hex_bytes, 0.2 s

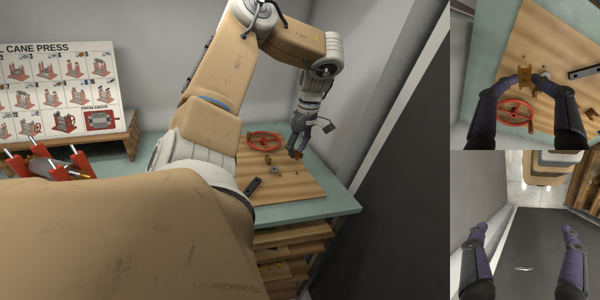R 347 181 -248, 0 100 0, -17 0 99, 126, tips 0 -74 146, 0 74 147. L 231 386 514, 0 100 0, -79 0 -61, 17, tips 0 17 146, 0 -16 146. Base. Head 80 36. Camera 479, 0 59 81, 100 0 0

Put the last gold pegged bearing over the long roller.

80080080080080080000080080080080080080080B8027EA800800800FB9800800800800800800800800800800800
